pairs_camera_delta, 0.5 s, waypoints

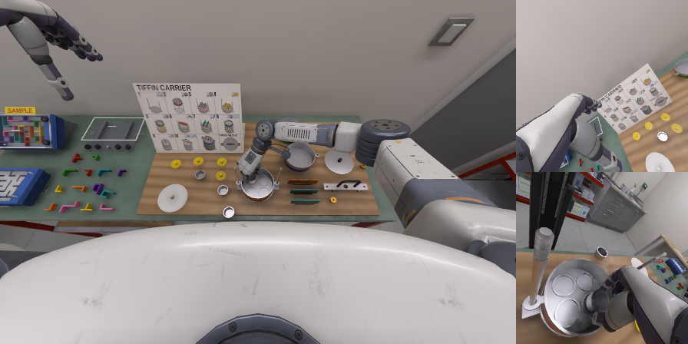R -27 21 723, 0 46 89, -70 63 -33, 22, tips 15 21 124, 16 71 125, 6 45 63, -10 42 56, -22 42 51. L -341 -192 331, 0 45 89, 1 89 -45, 96, tips 15 12 123, 21 -106 124, 4 -106 125, -13 -107 122, -28 -104 102. Base. Head 0 63. Camera 718, 0 -45 -89

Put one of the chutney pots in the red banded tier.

R: position x=+0 y=+6 z=+8 rotation rx=+1.1 ry=+0.0 rz=+0.0 grip=-15 thumb thumb_x=+2 thumb_y=+20 thumb_z=-5 index index_x=+2 index_y=-19 index_z=-5 middle middle_x=+0 middle_y=+0 middle_z=+0 ring ring_x=+0 ring_y=+0 ring_z=+0 little little_x=+0 little_y=+0 little_z=+0 | L: position x=+0 y=+0 z=+0 | base forward=+0 left=+0 turn_left=+0.0
